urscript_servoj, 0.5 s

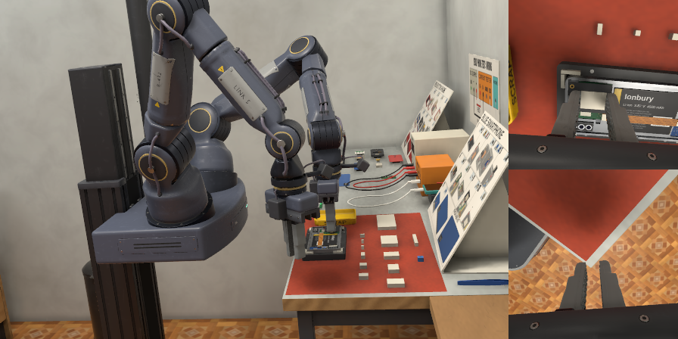R joints 12 19 -12 121 -25 35 -48, 350 -344 870, 0 0 -100, 70 -71 0, 14. L joints -7 62 33 101 -63 55 -100, 405 -32 817, 0 0 -100, 0 -100 0, 27. Torso joints 505. Base. Camera 486 -1441 1286, -18 96 -22, 98 16 -10
servoj([0.2106, 0.3305, -0.2181, 2.1053, -0.4382, 0.6109, -0.8447]) # right
rq_move(224) # right
servoj([-0.1289, 1.0809, 0.5820, 1.7580, -1.0913, 0.9678, -1.7528]) # left
rq_move(192) # left
set_torso([0.505])
set_base([0.000, 0.000, 0.0000])

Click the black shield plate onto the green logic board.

servoj([0.2102, 0.3308, -0.2179, 2.1043, -0.4380, 0.6120, -0.8444]) # right
servoj([-0.1251, 1.0882, 0.5751, 1.7586, -1.0985, 0.9573, -1.7535]) # left
rq_move(157) # left
set_base([0.000, 0.000, -0.0003])
